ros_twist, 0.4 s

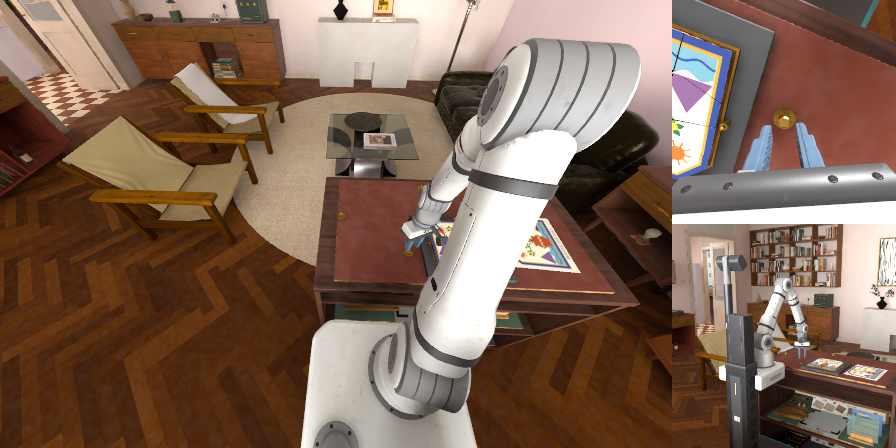R 432 -86 884, 0 0 -100, -43 90 0, 27. Base. Head 3 52. Camera -1 154 1530, 62 3 -78, 5 -100 0

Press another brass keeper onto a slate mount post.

twist: {linear: {x: -0.001, y: 0.001, z: -0.058}, angular: {x: 0.02, y: -0.02, z: 0.02}}
gripper: {position: 0.027}
cmd_vel: {linear: {x: 0.000, y: 0.000}, angular: {z: 0.000}}
head: {pan: 0.00, tilt: 0.00}
